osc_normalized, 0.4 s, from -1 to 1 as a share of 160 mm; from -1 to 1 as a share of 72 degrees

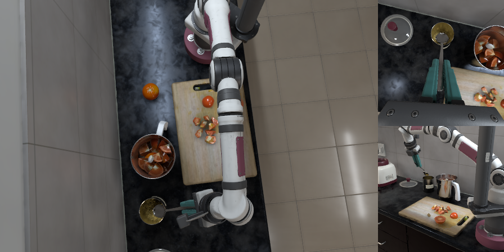R 492 301 216, 35 -27 -90, -61 -79 0, 10. Camera 412 250 1077, -12 -10 -99, -63 78 0

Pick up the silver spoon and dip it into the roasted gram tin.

[0.014, -0.014, -0.033, 0.002, 0.003, -0.001, 1.00]
